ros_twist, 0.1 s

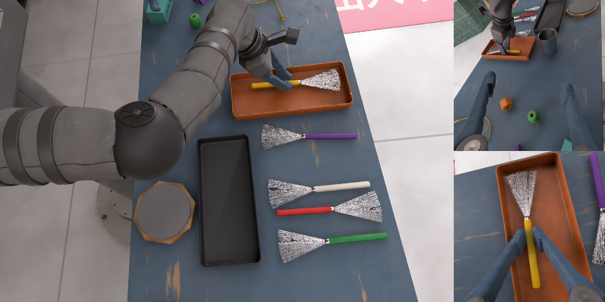R 663 -8 830, 50 -6 -86, -12 -99 0, 13. L 423 228 964, 38 -74 -56, -89 -13 -44, 124. Camera 518 -441 1484, -5 38 -93, 98 -14 -11

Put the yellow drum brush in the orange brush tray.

right_twist: {linear: {x: 0.002, y: -0.001, z: -0.003}, angular: {x: 0.00, y: 0.03, z: -0.01}}
right_gripper: {position: 0.024}
left_twist: {linear: {x: 0.000, y: 0.000, z: 0.000}, angular: {x: 0.00, y: 0.00, z: 0.00}}
left_gripper: {position: 0.124}
